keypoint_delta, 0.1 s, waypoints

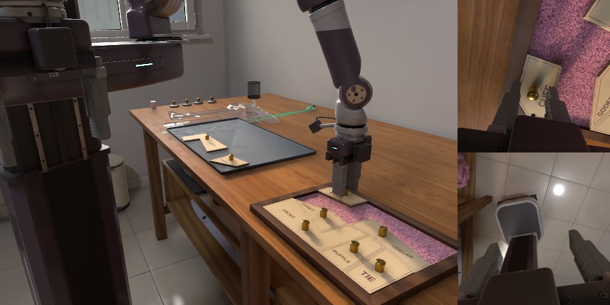R -193 104 347, 0 100 0, -62 0 -78, 94. L 262 344 692, 1 100 1, -84 1 -54, 36. Base. Camera 380, -1 34 94, 100 3 0

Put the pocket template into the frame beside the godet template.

R500500500500500501500500501 L479467520496500499504500504 B501500500
